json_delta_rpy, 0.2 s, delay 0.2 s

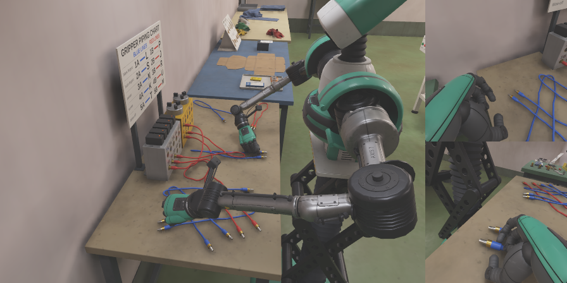R 244 -288 1, -51 8 -86, -11 98 16, 12, tips 17 28 107, 18 67 108, 6 43 74, -10 40 66, -21 39 60. L 433 322 180, -1 -50 -87, -100 3 -1, 13, tips 18 -27 106, 17 -67 108, 6 -43 74, -10 -40 66, -22 -39 59. Base. Camera 237 953 818, 15 -84 -53, -98 -18 0

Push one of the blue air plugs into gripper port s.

{"right": {"position": {"x": 0.0, "y": -0.5, "z": 1.2}, "rotation": {"roll": -4.2, "pitch": -0.4, "yaw": 0.0}, "grip": 0.14}}
